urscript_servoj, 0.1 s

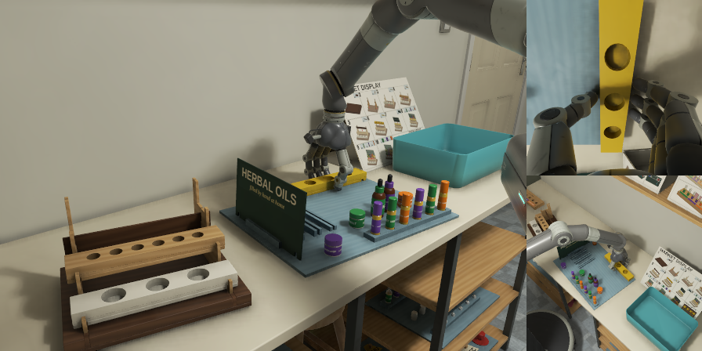R joints 51 69 1 60 -16 57 -29, 514 -554 35, 3 -2 -100, 80 -60 4, 58, tips 0 -41 176, 30 39 178, 0 39 178, -30 39 178. Torso joints 818. Base. Camera 297 629 475, 32 -89 -34, -94 -34 0
servoj([0.8956, 1.1976, 0.0151, 1.0516, -0.2725, 0.9966, -0.5051])
rq_move(159)
set_thumb([0.000, -0.041, 0.176])
set_index([0.030, 0.039, 0.178])
set_middle([0.000, 0.039, 0.178])
set_ring([-0.030, 0.039, 0.178])
set_torso([0.818])
set_base([0.000, 0.000, 0.0000])

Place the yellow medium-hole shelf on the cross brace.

servoj([0.8958, 1.1963, 0.0153, 1.0535, -0.2722, 0.9948, -0.5047])
rq_move(168)
set_thumb([0.000, -0.036, 0.176])
set_index([0.030, 0.034, 0.178])
set_middle([0.000, 0.034, 0.178])
set_ring([-0.030, 0.034, 0.178])
set_base([0.000, 0.000, -0.0002])
